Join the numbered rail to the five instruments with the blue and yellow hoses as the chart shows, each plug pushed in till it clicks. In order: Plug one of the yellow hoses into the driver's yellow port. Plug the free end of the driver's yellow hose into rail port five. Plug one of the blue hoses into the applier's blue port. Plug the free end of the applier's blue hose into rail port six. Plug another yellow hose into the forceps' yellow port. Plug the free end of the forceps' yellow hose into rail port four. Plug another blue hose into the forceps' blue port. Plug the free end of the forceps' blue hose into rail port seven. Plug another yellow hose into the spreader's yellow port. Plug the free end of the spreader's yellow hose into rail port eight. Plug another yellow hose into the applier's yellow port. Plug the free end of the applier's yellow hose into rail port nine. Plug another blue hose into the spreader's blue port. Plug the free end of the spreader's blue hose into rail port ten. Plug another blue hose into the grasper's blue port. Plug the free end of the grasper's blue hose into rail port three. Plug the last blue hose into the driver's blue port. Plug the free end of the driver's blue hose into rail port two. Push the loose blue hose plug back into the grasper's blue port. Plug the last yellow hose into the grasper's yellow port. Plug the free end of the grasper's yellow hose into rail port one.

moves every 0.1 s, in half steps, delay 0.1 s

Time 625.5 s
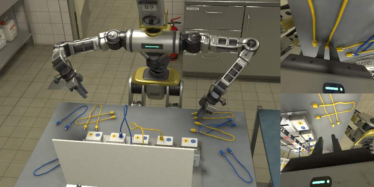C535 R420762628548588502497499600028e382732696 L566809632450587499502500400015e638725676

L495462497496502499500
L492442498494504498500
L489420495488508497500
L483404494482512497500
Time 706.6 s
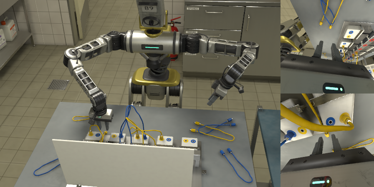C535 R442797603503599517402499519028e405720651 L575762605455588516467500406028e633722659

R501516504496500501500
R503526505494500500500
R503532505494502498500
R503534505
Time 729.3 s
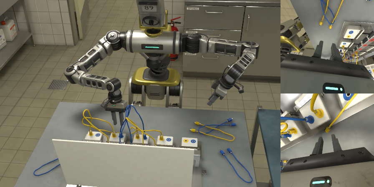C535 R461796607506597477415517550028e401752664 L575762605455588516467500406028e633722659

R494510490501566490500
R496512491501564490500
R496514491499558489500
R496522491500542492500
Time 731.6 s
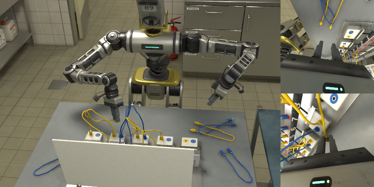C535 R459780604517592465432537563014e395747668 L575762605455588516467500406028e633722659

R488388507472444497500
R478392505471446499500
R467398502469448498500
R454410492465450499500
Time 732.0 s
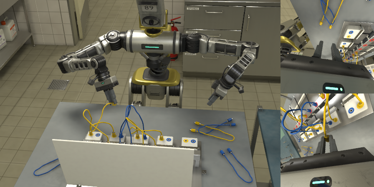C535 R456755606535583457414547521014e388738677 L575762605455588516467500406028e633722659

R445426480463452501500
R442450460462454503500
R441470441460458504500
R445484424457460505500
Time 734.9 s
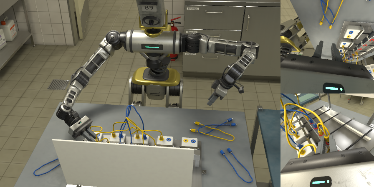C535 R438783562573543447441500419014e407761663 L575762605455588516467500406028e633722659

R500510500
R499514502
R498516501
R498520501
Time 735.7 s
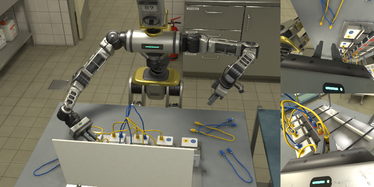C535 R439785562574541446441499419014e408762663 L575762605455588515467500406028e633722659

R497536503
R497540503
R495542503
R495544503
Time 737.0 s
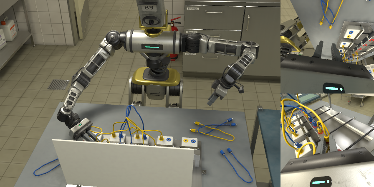C535 R439786562574539446442498419014e409763663 L575762605455588515467500406028e633722659

hold
R499508498
R499506498502502501515
R499504498
hold
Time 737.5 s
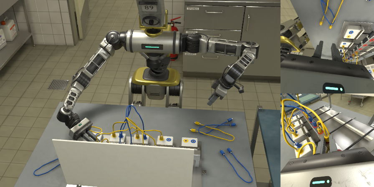C535 R439786562574539446442499419028e409763663 L575762605455588516467500406028e633722659

hold
R496506501
R488500505
R478494515
R462478525
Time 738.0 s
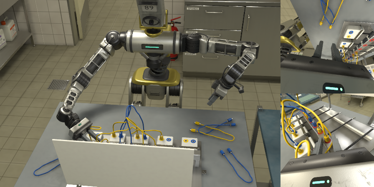C535 R437785563574539446441499419028e407763665 L575762605455588516467500406028e633722659

R450462535
R441446543
R439436544
R439432544502500501500
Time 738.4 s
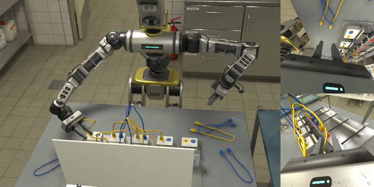C535 R426776571574540445441499419028e398758673 L575762605455588516467500406028e633722659

R444434541506502500500
R453450531515506498500
R462472519525512498500
R473498508538520497500
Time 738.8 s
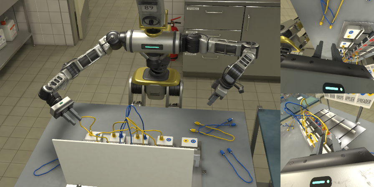C535 R414763579572544446438506422029e392751677 L575762605455588516467500406028e633722659

R484520500550528497500
R489532493555534496500
R490536491555538496500
R492536492554540498500
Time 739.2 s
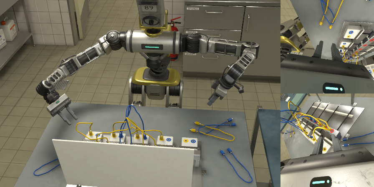C535 R411768579562561451423534445029e392746674 L575762605455588516467500406028e633722659

R490534491554544499500
R489534493551546501500
R489534493547548502500
R489534493545552503500
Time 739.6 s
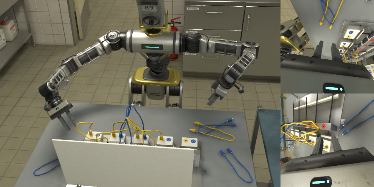C535 R408776577547579461413548490029e394743668 L575762605455588516467500406028e633722659

R489534493542554505500
R487532493540556506500
R487532493537556508500
R489532493534558511500
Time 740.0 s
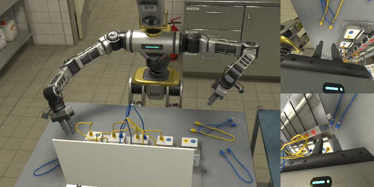C535 R406783575530591472418540541029e399741661 L575762605455588516467500406028e633722659

R489532493532558512500
R489532493526554513500
R489534493520546511500
R493532494514532508500
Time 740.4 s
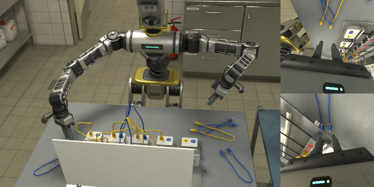C535 R403790574513598485441520578029e405740653 L575762605455588516467500406028e633722659

R495532495509518506500
R499528496
R501522498500502500500
R501514498
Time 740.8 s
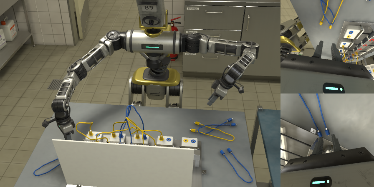C535 R402797573508599489450513586029e409741650 L575762605455588516467500406028e633722659

R501508498
hold
hold
R500500500
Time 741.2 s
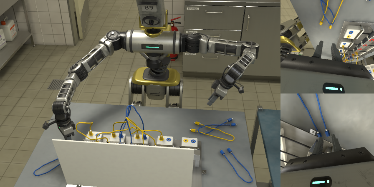C535 R403798573508599489450514586029e409741650 L575762605455588516467500406028e633722659

hold
R500502500
R500508500
R502516499499500502500
R505526497499498502500
R505534497
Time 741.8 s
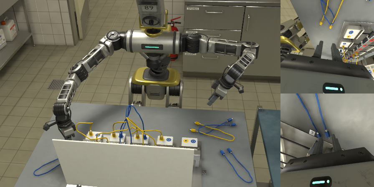C535 R403802572507599489450514585029e410743650 L575762605455588516467500406028e633722659

R503534497
R503530497
R502522499
R502514499498500501471
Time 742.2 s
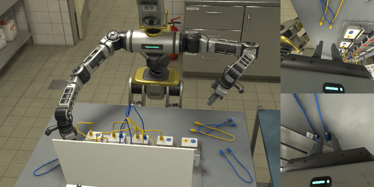C535 R404808572507599489449513585029e413745648 L575762605455588516467500406028e633722659

hold
R498502499500500500500
hold
hold
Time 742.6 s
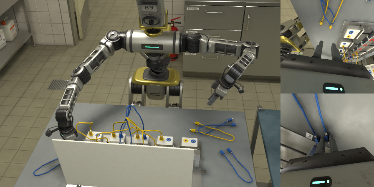C535 R404809572507599488449514585015e413745649 L575762605455588516467500406028e633722659

hold
R496494507
R492486516
R487478534
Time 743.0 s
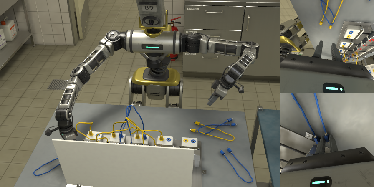C535 R403808573507599488449514585015e410745651 L575762605455588516467500406028e633722659

R487472550
R488474569
R493480583
R497486592
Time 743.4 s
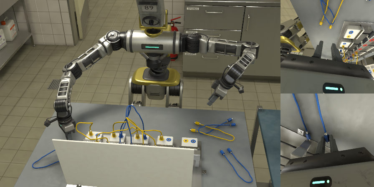C535 R400802588506599487449514585015e396745667 L575762605455588516467500406028e633722659

R502492596
R506496597
R508500595
R515504593
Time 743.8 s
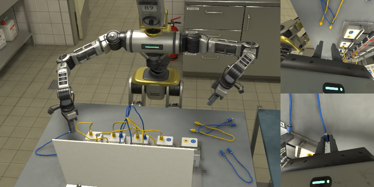C535 R401801609506599488449514585015e386742687 L575762605455588516467500406028e633722659

R525508589
R534514583
R539518574
R534522560
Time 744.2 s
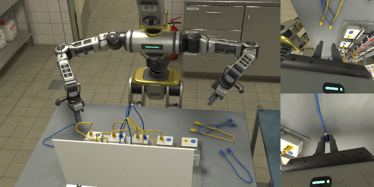C535 R408804627506599488449514585015e382735701 L575762605455588516467500406028e633722659

R527522546
R516520527
R507516512
R503512505
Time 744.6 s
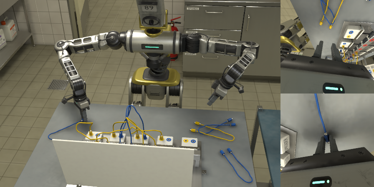C535 R412808634507599488449514585015e381734705 L575762605455588516467500406028e633722659

R500506500500500500513
hold
R500502500
hold
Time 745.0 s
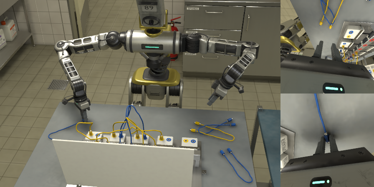C535 R412809634507599488450514585015e381734705 L575762605455588516467500406028e633722659

hold
hold
R500498500
R500492500
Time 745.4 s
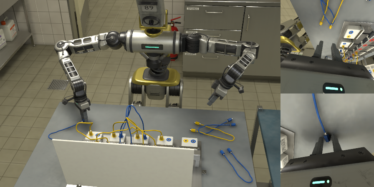C535 R412809634507599488450514585028e381734705 L575762605455588516467500406028e633722659

R498484501
R497472503
R497462503
R497458503
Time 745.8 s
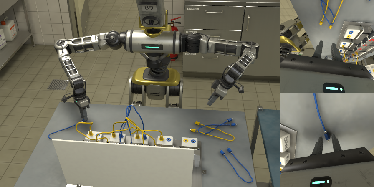C535 R412803635507599488449514585028e381731706 L575762605455588516467500406028e633722659

R497460503
R499470504
R499480502
hold
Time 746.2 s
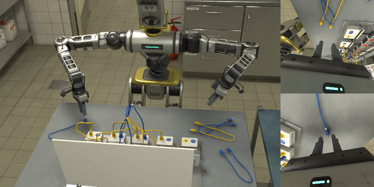C535 R411796636507599488449514585028e381729708 L575762605455588516467500406028e633722659

R500498500
hold
hold
R499504498508498494500
R495508495516496488500
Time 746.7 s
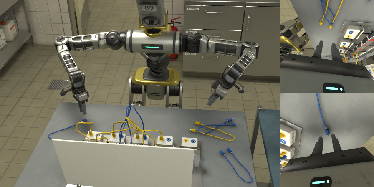C535 R411796636509599490449513585028e381729707 L575762605455588516467500406028e633722659

R492514490526492480500
R491518487534490474500
R495522488533490476500
R498524491526490480500
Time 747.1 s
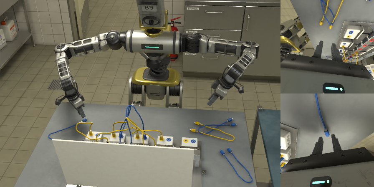C535 R410800633526596514445503583028e383738696 L575762605455588516467500406028e633722659

R502528499516494488500
R503530503
R507530506502500501500
R507528506
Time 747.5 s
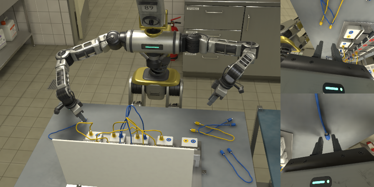C535 R411806633531593521443500582028e385743692 L575762605455588516467500406028e633722659

R505522503
R504514501500500500472
R502506501
hold
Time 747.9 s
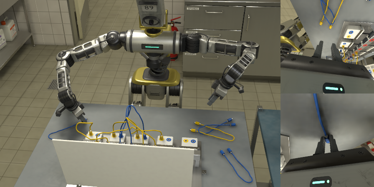C535 R411809634531593521443500582015e385744692 L575762605455588516467500406028e633722659

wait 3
R499496502
R501484502
R502462501 L500500500
R504442501
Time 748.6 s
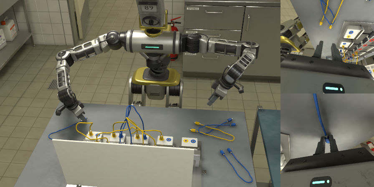C535 R412805634531593521443500582015e384742693 L575762605455588516467500406028e633722659

R506420502
R508404502
R511392505
R513386505
